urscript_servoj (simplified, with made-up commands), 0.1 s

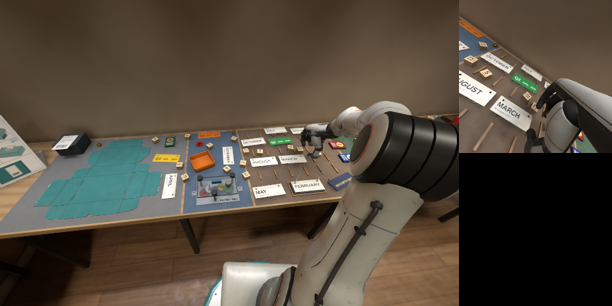R joints 27 19 100 26 40 -69, 660 -206 847, 0 1 -100, 99 11 0, 34, tips 22 28 162, 22 105 163, 9 62 105, -14 57 94, -31 56 84. Torso joints 362. Base. Camera 23 158 1433, 72 3 -69, 3 -100 0
servoj([0.4773, 0.3278, 1.7533, 0.4596, 0.6951, -1.2115])
rq_move(191)
set_thumb([0.022, 0.028, 0.162])
set_index([0.022, 0.105, 0.163])
set_middle([0.009, 0.062, 0.105])
set_ring([-0.014, 0.057, 0.094])
set_little([-0.031, 0.056, 0.084])
set_torso([0.362])
set_base([0.000, 0.000, 0.0000])

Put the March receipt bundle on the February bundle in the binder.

servoj([0.4191, 0.3164, 1.8036, 0.4803, 0.6227, -1.1603])
set_thumb([0.021, 0.028, 0.162])
set_little([-0.030, 0.056, 0.084])
